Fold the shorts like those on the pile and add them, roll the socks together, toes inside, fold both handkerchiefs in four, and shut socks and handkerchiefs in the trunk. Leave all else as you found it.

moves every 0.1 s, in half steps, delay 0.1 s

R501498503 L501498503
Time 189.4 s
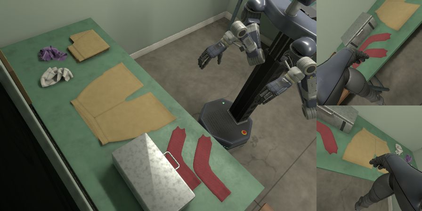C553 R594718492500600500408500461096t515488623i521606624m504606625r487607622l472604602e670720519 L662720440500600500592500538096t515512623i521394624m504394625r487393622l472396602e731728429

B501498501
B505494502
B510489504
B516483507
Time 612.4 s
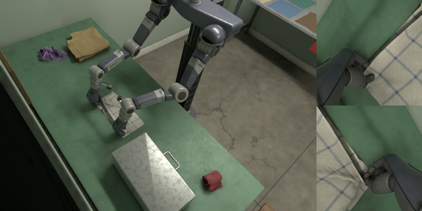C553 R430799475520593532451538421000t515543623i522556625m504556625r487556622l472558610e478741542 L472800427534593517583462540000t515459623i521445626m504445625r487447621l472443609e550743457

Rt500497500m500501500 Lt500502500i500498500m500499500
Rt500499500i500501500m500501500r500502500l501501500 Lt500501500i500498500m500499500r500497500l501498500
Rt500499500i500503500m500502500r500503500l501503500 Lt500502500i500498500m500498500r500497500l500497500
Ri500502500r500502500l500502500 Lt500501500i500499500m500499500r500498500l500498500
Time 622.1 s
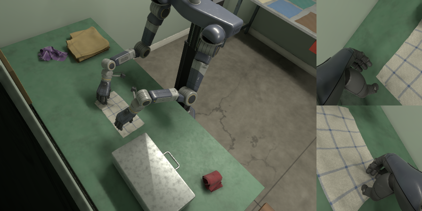C553 R441799480500600500478500402032t515526623i521572625m504574625r487570622l472572609e494760563 L476777423508600503594492534045t514483624i521423625m504423625r487423622l472421610e564750458

R500476503m500505501l501508500
R501490501500498500500l500504500
hold
R501498501t500501501i500499501m500499500r500499500l499500500
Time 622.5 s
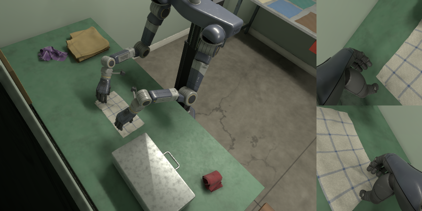C553 R441795480500600501480500402052t515514624i521580625m504581625r487581622l473582609e493760563 L476777423508600503594492534045t514483624i521423625m504423625r487423622l472421610e564750458

R499496510500494500500l500499500 L517494502500504503500
R497494521500484500500t500502500i500499500 L540488504499510507500
R497492530500478500500t501504500i500498500m500499500r500499500l500499500 L554486506498512511500
R496490531500474500500t501508499i500496500m500497500r500498500l500498500 L557486506499512513500
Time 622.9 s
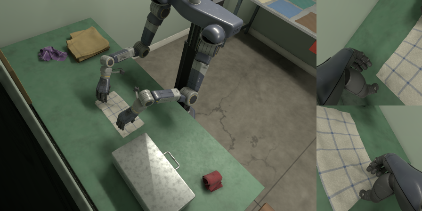C553 R441795482500600501485501401050t515515625i521579626m504580625r487580622l472582609e493760563 L480776424506600502595494530045t514483624i521423625m504423625r487423622l472421610e567752459

R496492531500474500500t500502500i500498500m500499500 L557486503501514511500
R496494531499476499500i500499500m500499500 L557486503499514510500
R494492530499476499500i500499500m500498500r500498500l500498500 L555486505499514510500
R493492531500476500500t500499500m500499500l500499500 L555486505501514511500
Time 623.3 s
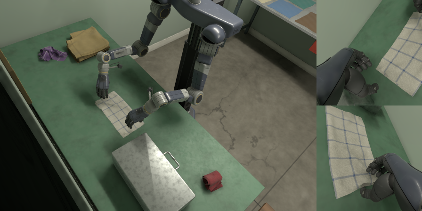C553 R440793489500600500504500400044t515519624i521577626m504578625r487578622l472580609e491759565 L492773424497600501598503521045t514483624i521423625m504423625r487423622l472421610e576758465

R494492533500474500500t500503500i500498500r500498500l500498500 L555486505501514511500
R496492531500474500500t500501500m500499500l500499500 L557486506499514510500
R496492531500476500500t500502500i500498500r500498500l500498500 L557486506499514510500
R496492531500476500500t500507499i500496499m500497499r500497500l500497500 L555486505499514510500
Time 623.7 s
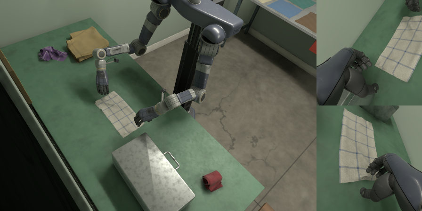C553 R438791495500600500523500403041t515520625i521575626m504577625r487576622l472578609e487758566 L503770425488599501599512510045t514483624i521423625m504423625r487423622l472421610e582761471

R496492531500476500500t500502500i500498500m500499500 L555486505501514511500
R494492530500476500500t500505499i500497500m500498500r500497500l500497500 L557486503501514511500
R494492530500476500500t500499500i500499500m500497500 L557486503499514510500
R496492531500474500500t500503500m500499500r500498500l500498500 L555486505499514510500
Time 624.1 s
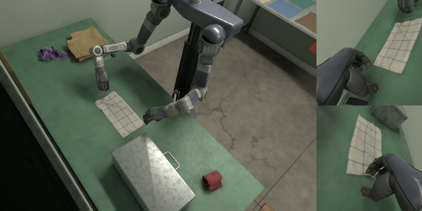C553 R437790502500600500541500409035t515523624i521572625m504575625r487573622l472575609e484756567 L515767426479598502598521500045t514483624i521423625m504423625r487423622l472421610e586763475

R496492531501474499500t500506499i500497499m500499499 L555486505501514511500
R494492530500476500500t500501500i500499500m499500500r500498500l500498500 L555486505501514511500
R494492530500476500500t500503499i500497500m500498500 L557488503499512510500
R496492531500476500500t500498501i500502501m500501501 L557488503499512510500
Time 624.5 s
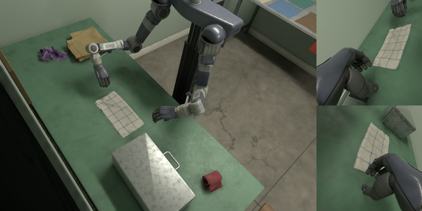C553 R436788508500600499558500418028t515528624i521569625m504573625r487571622l472573609e479754568 L527764426471596504595529489045t514483624i521423625m504423625r487423622l472421610e589763478

R497494524500482500500t500504500i500499500m500499500 L540490504500510508500
Rt500497501i500501500m500497500 L517494502
L504498501500502500500
hold
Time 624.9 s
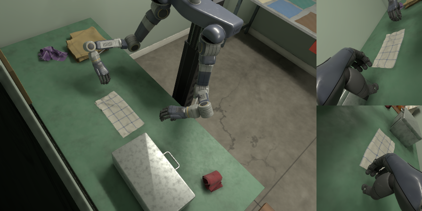C553 R435787513500600499568500426027t515528624i521569625m504571625r487570622l472572609e477752569 L535762427466594506592535483045t514483624i521423625m504423625r487423622l472421610e590763478

Rt500498500
B503504500
B510516500
B518529501
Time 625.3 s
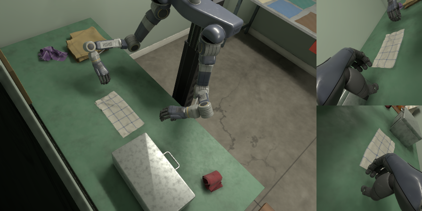C553 R435787512500600499568499426030t515525624i521570625m504569625r487570622l472572609e477752568 L535762426466594506592534482045t514483624i521423625m504423625r487423622l472421610e590763477

B523539501
B524541501
B522536501
R500498508500500500500 B515523501
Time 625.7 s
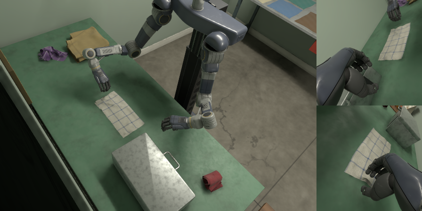C553 R437787494500600500568500426030t515524624i521570625m504569625r487570622l472572609e479752550 L538763408466594506592534483045t514483624i521423625m504423625r487423622l472421610e593763460

R499498516 B505509500
hold
hold
hold
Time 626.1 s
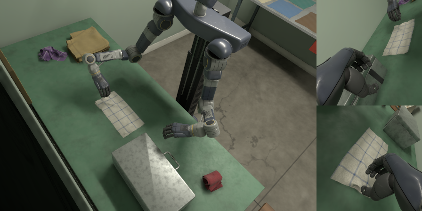C553 R439787487500600500568500426030t515524624i521570625m504569625r487570622l472572609e481752543 L539762401466594506592534483045t514483624i521423625m504423625r487423622l472421610e594763453

hold
hold
hold
hold
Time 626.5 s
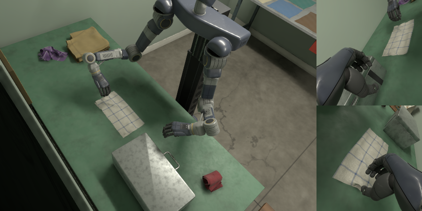C553 R439787487500600500568500426030t515524624i521570625m504569625r487570622l472572609e480752543 L539762401466594506592534483045t514483624i521423625m504423625r487423622l472421610e594763453

hold
hold
R508514491501500501500t500501500
R516530482r500499500l500499500
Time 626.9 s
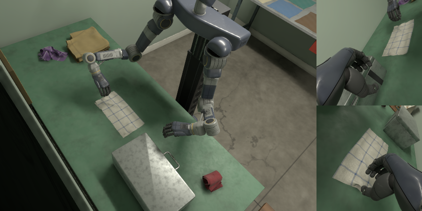C553 R439787488500600500568500426030t515524624i521570625m504569625r487570622l472572609e480752543 L539762402466594506592534483045t514483624i521423625m504423625r487423622l472421610e594763453

R518536484501500501500t500505499i500498500m500499500
R511532488503500503500t500501500i500499500
R508530494t500499500
R506528497
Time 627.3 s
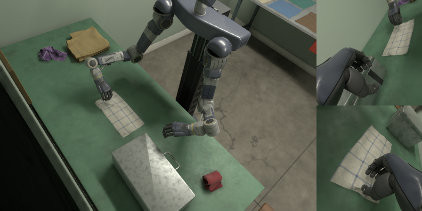C553 R441794484499600502568502426026t515527624i521569625m504569625r487569622l472571609e483754542 L539762401466594506592534483045t514483624i521423625m504423625r487423622l472421610e594763453

R503526500
R501522501
R501512501
hold
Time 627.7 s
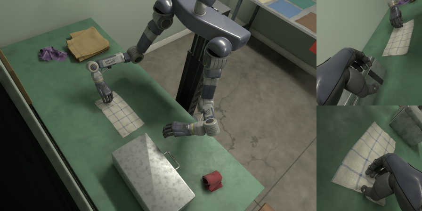C553 R442800483499600502568502427028t515525624i521569625m504568625r487569622l472571609e484754542 L539762402466594506592534483045t514483624i521423625m504423625r487423622l472421610e594763453

hold
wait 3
R501502501
R501506501
R501506501
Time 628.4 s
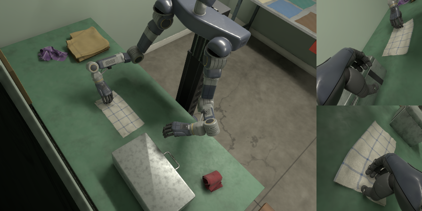C553 R442801483499600502568502426028t515525624i521569625m504568625r487569622l472571609e484754542 L539762402466594506592534483045t514483624i521423625m504423625r487423622l472421610e594763453

R501506501
R500506503
hold
Rm500501501
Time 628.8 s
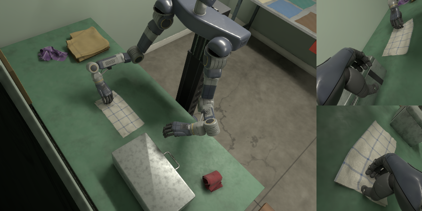C553 R442802483499600501568502427028t515525624i521568625m504568625r487569622l472571609e484754542 L539762402466594506592534483045t514483624i521423625m504423625r487423622l472421610e594763453

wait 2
Ri501500501
hold
Rm499501501
Ri500501500
hold
Rm500502500
Rm500501500r500497500l500497500
R501504501t500505499i500497499m500498499r500494500l500494500
Rt501512497i500494498m500496499
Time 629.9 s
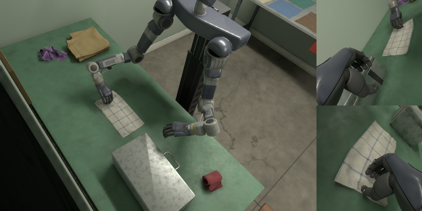C553 R442802483499600501568502426028t515525624i521568625m504568625r487568622l472570609e484754542 L539762402466594506592534483045t514483624i521423625m504423625r487423622l472421610e594763453

R503506500t502520494i499489497m500494498
R503504500t503524491i499487496m501493498
R504502501t502518493i500489497m501494499r500498500l501498500
R503502500t501511496i500492498r500497500l501497500
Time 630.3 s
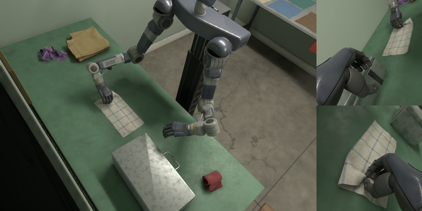C553 R442802483499600502568502426002t517543619i520559622m504562623r487563622l472565609e484754542 L539762401466594506592534483045t514483624i521423625m504423625r487423622l472421610e594763453

R503504500t500511496i500491498m500495499r500497500l500497500
Rt500512495m500495499r500497500l500497500
R503506500t500513494i499490497m500494499r500497500l500497500
R504506498t501514494i499490497l500497500
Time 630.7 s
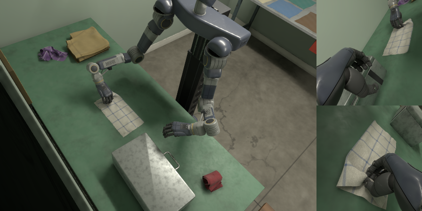C553 R443802483499600502568502426000t518544620i521558623m504560623r487560622l472562609e484754542 L539762402466594506592534483045t514483624i521423625m504423625r487423622l472421610e594763453

Ri500489497m500494499r500498500
R504506498t501516493r500498500l500498500
Ri500488496m500494498r500498500l500498500
R506506500t500518493m500494498r500498500l500498500
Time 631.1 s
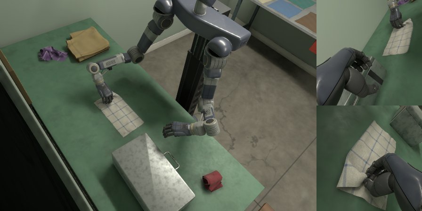C553 R443802482499600502568502426000t518543620i521557624m504558624r487557622l472559609e484754542 L539762402466594506592534483045t514483624i521423625m504423625r487423622l472421610e594763453

R506506500t500518492
R506506500i499488496m500494498r500498500l500499500
R506506500t500519491i498487495l500499500
Rm500494498l500499500
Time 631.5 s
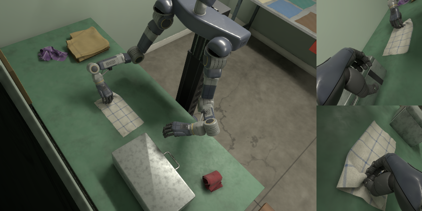C553 R443802482499600502568502426000t518543621i522557624m504557624r487555622l472557609e484754542 L539762402466594506592534483045t514483624i521423625m504423625r487423622l472421610e594763453

Ri499487495m500494498r500499500l500499500
Rt501520491
Ri500486495m501495498l500499500
Rm501495498
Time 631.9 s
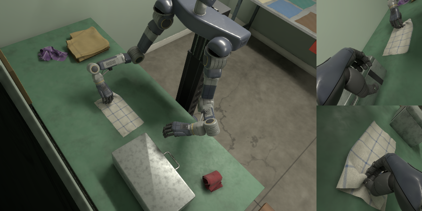C553 R443802482499600502568502426000t517543621i521557624m504555624r487553622l472555609e484755542 L539762402466594506592534483045t514483624i521423625m504423625r487423622l472421610e594763453

Rm501494498r500499500
Rt501520490i499485494l501499500
hold
Rt501521490r500499500
Rl500499500
R506506500
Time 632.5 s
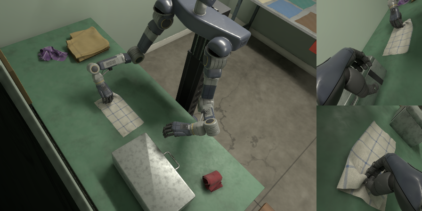C553 R443802482499600502568502426000t517543622i521557625m505552623r487552622l473554609e484755542 L539762402466594506592534483045t514483624i521423625m504423625r487423622l472421610e594763453

R508506497
R510506495
R510504495
R510504495
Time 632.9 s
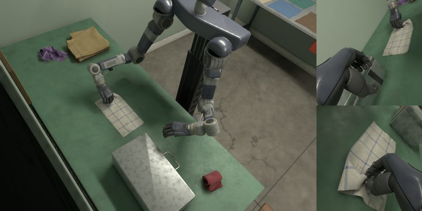C553 R444802481498600502568502426000t517544622i521557625m505552623r487551622l473553609e485755542 L539762402466594506592534483045t514483624i521423625m504423625r487423622l472421610e594763453

R508504494i499484494
R510504495m500496498
R510504495
Rr500499500
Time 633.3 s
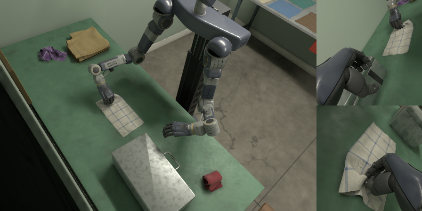C553 R446802479498600502568502426000t517543622i520557625m505552623r487551622l473553609e485755541 L539762402466594506592534483045t514483624i521423625m504423625r487423622l472421610e594763453

hold
hold
hold
R501504501503500503500t501519492i500486495m500497499r500501500
R501504501506500505500t500508497i500492497m500501500r500504500l500504500
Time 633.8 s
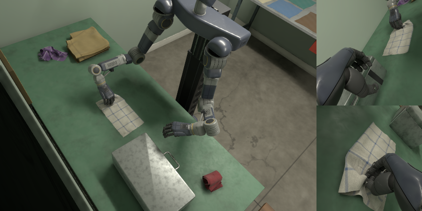C553 R446802479498600502568503426000t517543622i520557625m505552623r487551622l473553609e485755541 L539762402466594506592534483045t514483624i521423625m504423625r487423622l472421610e594763453

R503504503507500507500t498496502i501500500m499506502r500507500l499507500
R503504503507502507500t498490502i500503500m499508502r500510500l500507500
R502504504507500507500t498488502i500504500r500507500l500506500
R499504504506500505500i500506500m500504500r500504500l500505500
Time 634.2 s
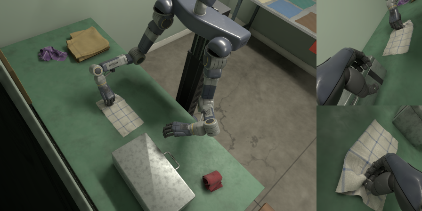C553 R446802479493600507567510426005t515537624i521557625m504558625r487559622l472560609e486755541 L539762401466594506592534483045t514483624i521423625m504423625r487423622l472421610e594763453

R499502504506500505500t500495501i501507501m500506501r500503500l500505500
R497502506506500505500t500497500i501509501m500507501r500504500l500505500
R497502506506500505500t500497500i501509501m500508501r500504500l500504500
R499502504506500505500t500497500i500510501m500508501r500504500l500503500
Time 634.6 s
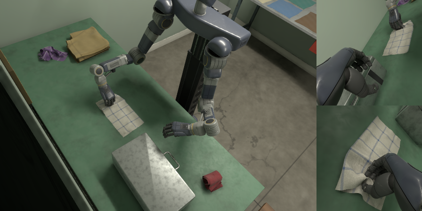C553 R445801480490599511566515427018t515530624i521563625m504563625r487564622l472566609e486755541 L539762402466594506592534483045t514483624i521423625m504423625r487423622l472421610e594763453

R500502506504500504500t500496500i500510501m501509500r500504500l500503500
R500502506503500503500t500495500i500511501m501509500r500504500l500504500
R499504507i500511501m500508500r500504500l500504500
R497504506t500495500i500512501m500508501r500505500l500505500
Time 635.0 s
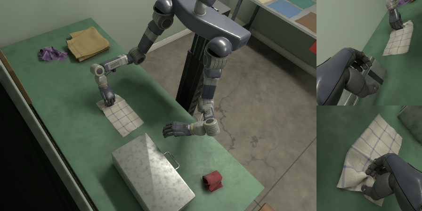C553 R444801481487598514566519427031t515525624i521570625m505572624r487569622l472571609e486755541 L539762402466594506592534483045t514483624i521423625m504423625r487423622l472421610e594763453

R497504506i500511501
R497504506t500495500i500512501m500507501r500505500l500505500
R499504507
R499506507499500499500t500495500i501511500m500506500r500504500l500505500
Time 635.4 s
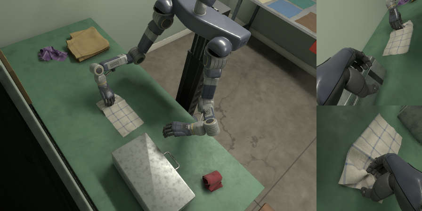C553 R443800481487598513566519427042t515520624i521577625m504578625r487575622l472576609e486755541 L539762402466594506592534483045t514483624i521423625m504423625r487423622l472421610e594763453

R499506507498500496500m499504500
R499506507498500496500
Rm499500501
Ri500503500m500499501
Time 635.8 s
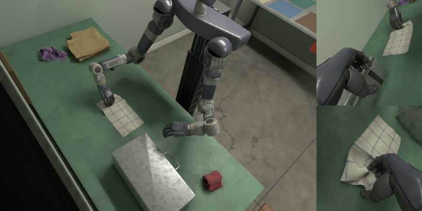C553 R443800482489599511566516427051t514517624i521582625m504582625r487577622l472580609e485755542 L539762402466594506592534483045t514483624i521423625m504423625r487423622l472421610e594763453

Ri500502501m500498501
Ri500501501m500498501
R500506503500500500500i500500501m500497501
R500508503497502497500i501500500
R500508506496506496500i500499500m500497500
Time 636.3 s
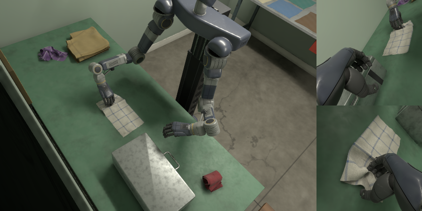C553 R443800482490599510566514427049t515516624i521581626m504579626r487578622l472580609e485755542 L539762402466594506592534483045t514483624i521423625m504423625r487423622l472421610e594763453

R499508507494508495500i500499500
R499508507493508493500i500498500
R502508507493508493500
R502508507494508495500i500498500m501499500
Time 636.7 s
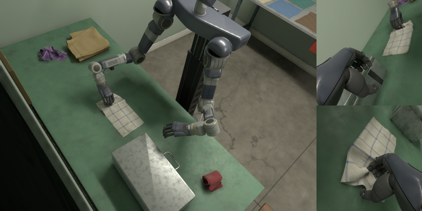C553 R443801483495600505563507423047t515516624i521580626m504578626r487578622l472580609e486756543 L539762401466594506592534483045t514483624i521423625m504423625r487423622l472421610e594763453

R502508507494508495500i500498500
R502506507493508493500i500498500
R500506506i500498500
Ri500498500
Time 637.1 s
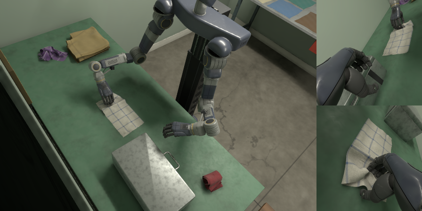C553 R443802483500600499559499419046t515516624i521578625m505577625r487578622l472580609e488757544 L539762401466594506592534483045t514483624i521423625m504423625r487423622l472421610e594763453

hold
Rm499500500
Rr500498500l501497500
R501504501t501505500i500497500m500499500r500494500l501493500
Rt501510499i500495500m500497500l500494500
R503502500t502518497i500490499m500495499
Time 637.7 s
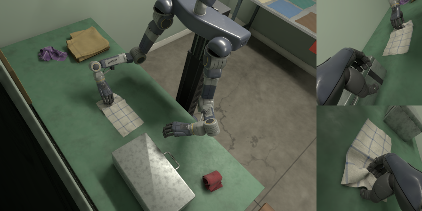C553 R443802483500600499559499419043t515518624i521576626m504576625r487574622l473575609e488757544 L539762402466594506592534483045t514483624i521423625m504423625r487423622l472421610e594763453

R503502500t501517496i500489498m500494499r500497500l500497500
R504502498t501517496i500488498m500493499r500496500l500496500
R504502498t500509498m500494500r500495500l500495500
R503502500t500503500r500495500l500495500
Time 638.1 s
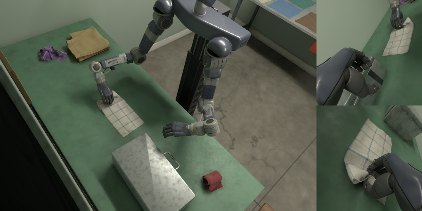C553 R444802482500600500559500419012t517539620i521564624m504569624r487569622l472571609e488757544 L539762401466594506592534483045t514483624i521423625m504423625r487423622l472421610e594763453

R503502500t499498501m500497500r500494500l500495500
R504502498t499495502i500500501l500495500
R504502498r500497500
R504504498m500499501r500498500
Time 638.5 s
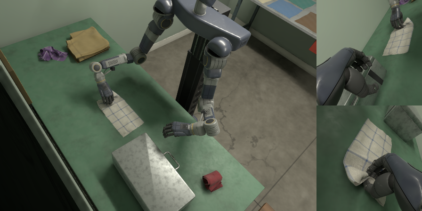C553 R444802482500600500558500419011t516537622i521560624m504565624r487563622l472564609e488757544 L539762402466594506592534483045t514483624i521423625m504423625r487423622l472421610e594763453

Rt500500501i500501501m500499501r500498500l500498500
R504504498t500504499i500499500m500498500r500498500
R504504498t501507498i500498500m500498500r500498500l500498500
R504504498t501510497i500497499m500497500r500498500l500498500
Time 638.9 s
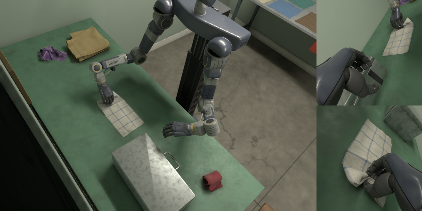C553 R445802481500600499558500419008t515537622i521558623m504562624r487560622l472562609e488757543 L539762402466594506592534483045t514483624i521423625m504423625r487423622l472421610e594763453

R504504498t501511496i500496499m500497500
R504504498t502514495i499494498m500496499r500498500
R504502498t502515494i499492498m500496499l501499500
R504502498t502517493i499491497m500495499l501498500
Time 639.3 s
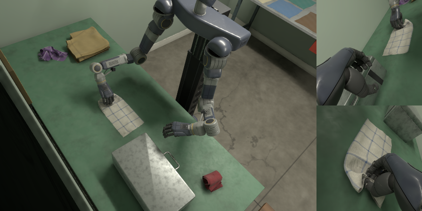C553 R445802480500600500558500419000t515542621i521557623m504559623r487558622l472560609e488757543 L539762402466594506592534483045t514483624i521423625m504423625r487423622l472421610e594763453

R506504497t503518492i500489496m500495499r500498500
R506504497m500495499r500498500l500498500
R504502498t503519491i500488496m500495498r500497500l500498500
R504502498l500498500
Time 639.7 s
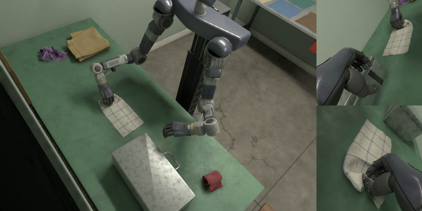C553 R446802480500600500558500419000t516543621i521557624m504557624r487556622l473558609e489757543 L539762402466594506592534483045t514483624i521423625m504423625r487423622l472421610e594763453

R504502498t503520491i499487496m501495498l500498500
R504504498i499487495
R503504500m501494498r500498499l500499500
Rt503521490i499486495m500494498l500499500
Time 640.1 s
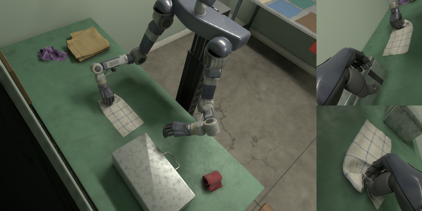C553 R446802479500600500559500419000t516542622i522556625m504556624r487553622l472555609e489757543 L539762402466594506592534483045t514483624i521423625m504423625r487423622l472421610e594763453

R501502501
Rt503522490l500499500
Rm500494498r500498500l500499500
R503504503i498486494l500499500
Rt503523489i498485494m500493497l500499500
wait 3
R501492501
